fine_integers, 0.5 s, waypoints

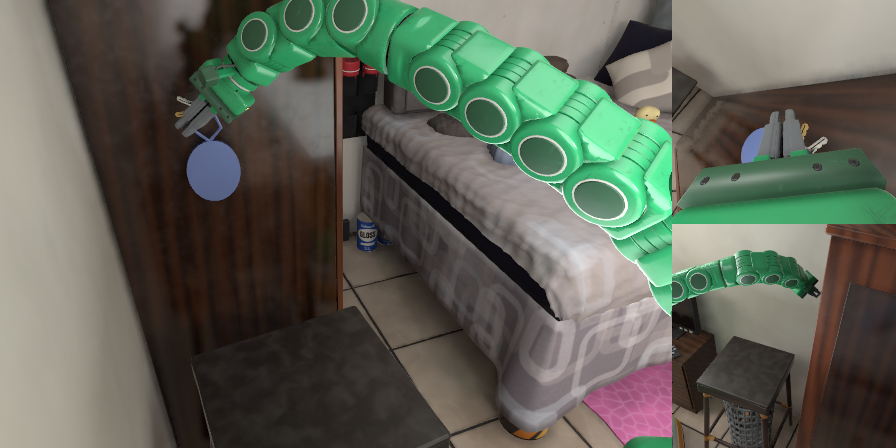R 948 -146 1202, 71 26 -66, 67 6 74, 7. Camera 361 502 1509, 36 -77 -52, -91 -41 -1
94758,-14556,120211,16232,19485,9957,740

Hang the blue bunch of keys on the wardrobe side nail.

95715,-15327,119774,16297,19410,9932,11
